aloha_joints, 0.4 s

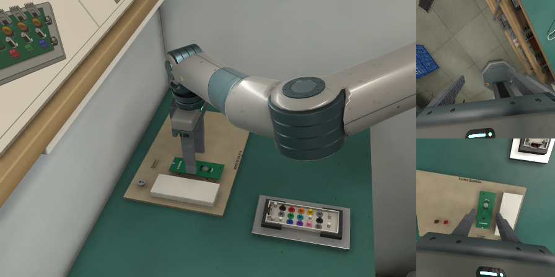R joints 84 21 104 88 95 78 134, 374 -743 54, -1 0 -100, 90 43 -1, 61. L joints 107 40 -82 132 113 -95 94, 413 156 324, 0 0 -100, 0 -100 0, 128. Torso joints 717. Base. Camera 921 -188 785, -55 -52 -65, -65 76 -5
[1.874, 0.704, -1.429, 2.304, 1.969, -1.660, 1.634, 1.00, 1.471, 0.365, 1.810, 1.540, 1.656, 1.361, 2.344, 0.47, 0.717, 0.000, 0.000, 0.000]

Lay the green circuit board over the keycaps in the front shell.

[1.874, 0.704, -1.429, 2.304, 1.969, -1.660, 1.634, 1.00, 1.435, 0.372, 1.847, 1.518, 1.684, 1.335, 2.352, 0.47, 0.717, 0.000, 0.000, 0.000]
